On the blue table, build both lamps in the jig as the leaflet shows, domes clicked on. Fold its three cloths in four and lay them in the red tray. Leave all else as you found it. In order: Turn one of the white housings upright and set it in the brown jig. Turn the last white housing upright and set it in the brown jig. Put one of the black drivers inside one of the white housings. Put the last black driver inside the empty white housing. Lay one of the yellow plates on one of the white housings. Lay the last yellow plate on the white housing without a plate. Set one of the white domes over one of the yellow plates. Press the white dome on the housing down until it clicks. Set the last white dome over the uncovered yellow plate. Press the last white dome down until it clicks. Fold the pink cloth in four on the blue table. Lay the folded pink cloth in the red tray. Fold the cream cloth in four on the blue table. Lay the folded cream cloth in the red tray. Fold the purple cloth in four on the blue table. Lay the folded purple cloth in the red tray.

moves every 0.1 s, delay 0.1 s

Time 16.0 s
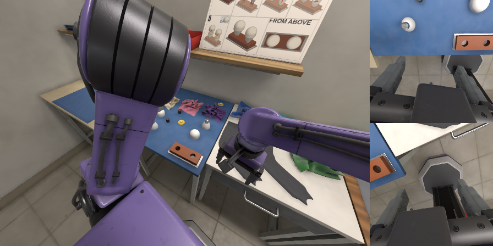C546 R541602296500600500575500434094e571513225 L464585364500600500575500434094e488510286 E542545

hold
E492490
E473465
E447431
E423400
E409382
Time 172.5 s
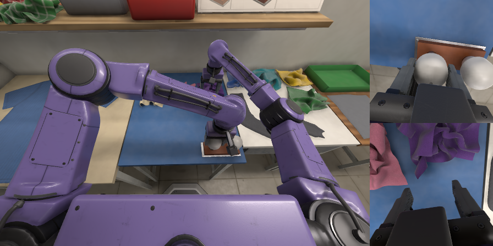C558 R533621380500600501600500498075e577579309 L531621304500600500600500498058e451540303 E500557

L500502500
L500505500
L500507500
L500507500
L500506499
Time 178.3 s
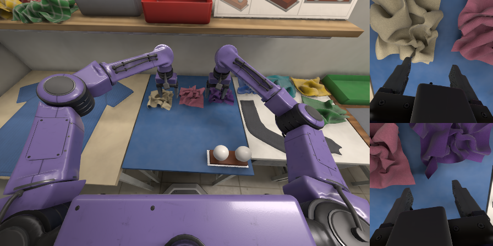C558 R541621370500600501600500494075e591581304 L480622371500600500600500494073e425558308 E500557

R524500475499505500500e531500482 L525500485500505500500 B515500522
R524500476500505500500e529502481 L524499485500505500500 B514500520
R523499477500504500500 L523499486500505500500 B513500517
R521500480499504500500 L522499489500504500500 B510500514
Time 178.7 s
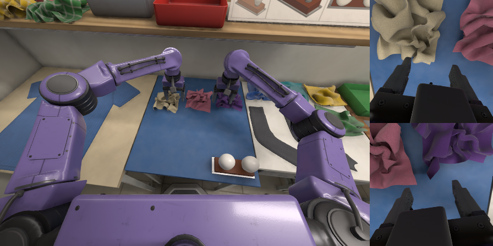C558 R549621361500600501599500488075e603581298 L488622366500600500599500488073e428557308 E500557

R518500484499504500500 L520500492499504500500 B508500511
R516500487 L517500494500503500500 B505500507
R513499491500503500500 L514500497500503500500
R511500494 L511500499e508503501
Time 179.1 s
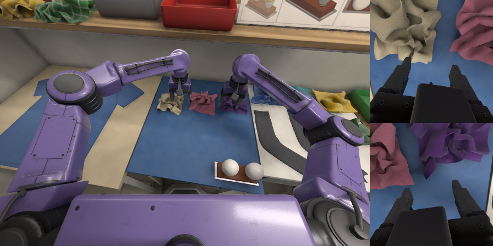C558 R556621355500600501599500483075e610581292 L495622363500600500599500483073e432556309 E500557

R509499495500502500500 L509499499500502500500e506505501
R507499496 L507499499
hold
R501500500
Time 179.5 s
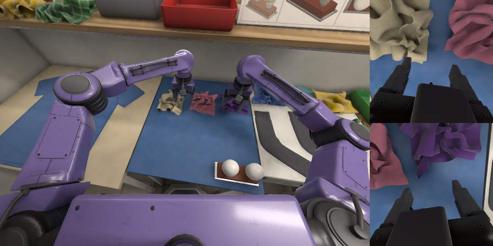C558 R560621353500600501598500481075e613580289 L499622362500600500598500481073e435557309 E500557

hold
hold
hold
hold
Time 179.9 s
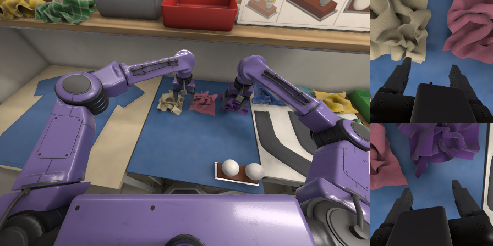C558 R560621353500600501598500481075e613580289 L499622362500600500598500481073e435557309 E500557

Re501495500
Re503486499
Re504476499
Re504471499
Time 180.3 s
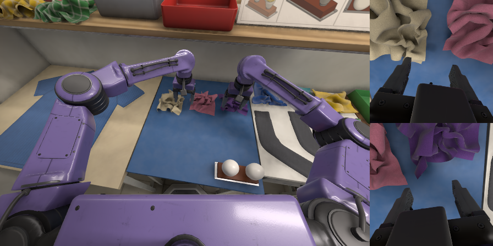C558 R560621353500600501598500481075e613576289 L499622362500600500598500481073e435557309 E500557

Re502470499 Le500500500
Re501469498
Re499470499
Re498469498
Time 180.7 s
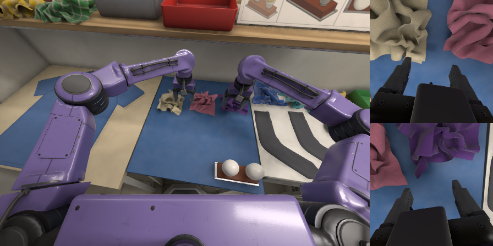C558 R560621353500600501598500481075e614565289 L499621362500600500598500481073e435557309 E500557

Re496470499
Re495473499
hold
hold
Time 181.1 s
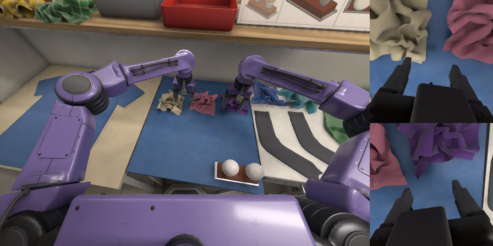C558 R560621353500600501598500481075e613556288 L499622363500600500598500481073e435557309 E500557

hold
hold
R499500500500498500496
R498501500500495500500
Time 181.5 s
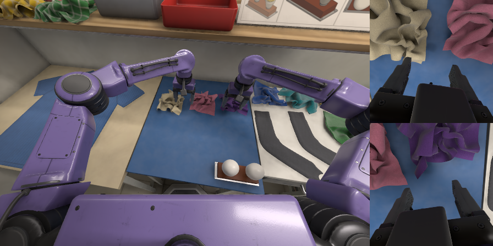C558 R560621353500600501598500481075e612556288 L499621362500600500598500481073e435557309 E500557

R496502501500491500496
R494503502500488500500
R492503502500485500496
R491504502500483500500
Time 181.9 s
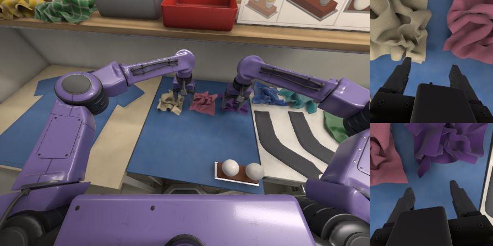C558 R558622354500600500600500494063e611557290 L499621363500600500598500481073e435557309 E500557

R491504502500481500496
R491504503500481500500
R491504503500481500496
R491504502500481500500
